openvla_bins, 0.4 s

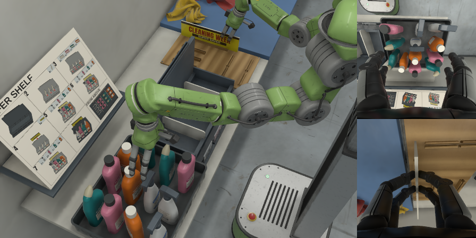R 229 -392 1858, -24 50 83, -43 71 -55, 0, tips 18 -7 146, 18 8 146, -18 8 146, -18 -7 146. L -81 101 1139, 0 61 79, -43 72 -55, 126, tips 18 74 147, 18 -74 147, -18 -74 147, -18 74 147. Base. Camera 1311, 0 -61 -79

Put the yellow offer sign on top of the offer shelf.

108 109 73 129 100 94 0 128 128 128 128 128 128 128 128 128 128 128 128 128 128 128 128 128 128 255 128 128 128 128 128 128 128 128 128 128 128 128 128 128 128
